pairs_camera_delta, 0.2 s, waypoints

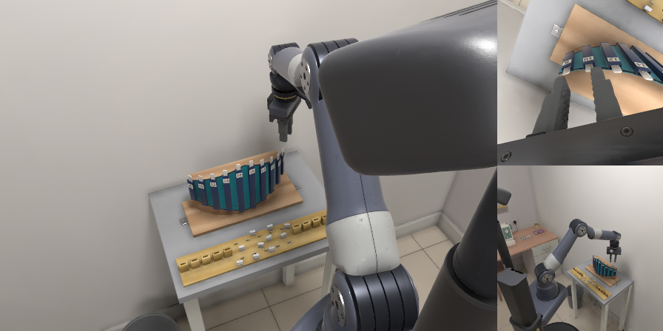R 100 -86 1164, 6 73 68, -42 64 -65, 24. Base. Camera 976, -4 -73 -68

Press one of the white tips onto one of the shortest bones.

position x=-2 y=+23 z=-43 rotation rx=+0.2 ry=+4.0 rz=+3.7
